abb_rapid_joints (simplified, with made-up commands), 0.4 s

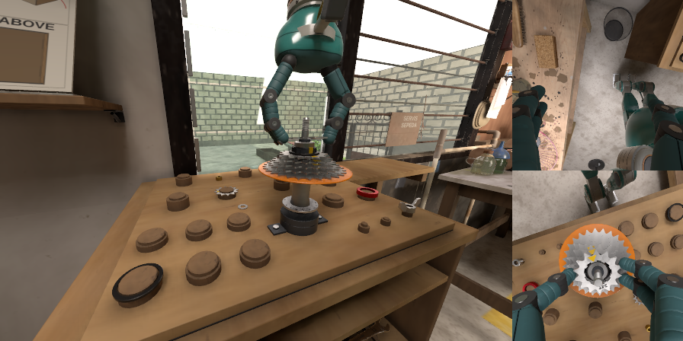R joints 107 90 -67 128 115 -90 -3, 367 -235 162, -12 8 -99, 40 92 2, 54, tips 0 -36 145, 12 35 147, -12 35 147. L joints 59 137 -7 111 -39 102 -63, 301 367 361, 0 0 -100, 0 -100 0, 126, tips 0 75 145, 12 -74 147, -12 -74 147. Torso joints 405. Base. Head -30 16. Camera 180 -47 180, 83 -48 -27, -50 -87 0
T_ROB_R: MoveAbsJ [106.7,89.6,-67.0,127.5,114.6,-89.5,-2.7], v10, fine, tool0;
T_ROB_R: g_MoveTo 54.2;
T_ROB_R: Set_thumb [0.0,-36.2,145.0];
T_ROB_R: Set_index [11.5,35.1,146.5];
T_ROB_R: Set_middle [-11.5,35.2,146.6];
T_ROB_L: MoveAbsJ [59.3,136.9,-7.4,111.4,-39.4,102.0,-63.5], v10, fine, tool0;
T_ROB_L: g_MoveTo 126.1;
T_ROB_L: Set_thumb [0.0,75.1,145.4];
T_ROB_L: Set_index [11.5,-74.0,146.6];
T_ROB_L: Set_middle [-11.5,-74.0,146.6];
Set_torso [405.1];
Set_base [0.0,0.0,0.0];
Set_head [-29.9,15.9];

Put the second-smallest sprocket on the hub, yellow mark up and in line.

T_ROB_R: MoveAbsJ [105.7,89.5,-67.4,127.8,113.6,-88.8,-2.9], v20, fine, tool0;
T_ROB_R: g_MoveTo 39.3;
T_ROB_R: Set_thumb [0.0,-32.9,144.5];
T_ROB_R: Set_index [11.5,32.3,146.3];
T_ROB_R: Set_middle [-11.5,32.4,146.4];
Set_base [-0.1,0.0,0.0];
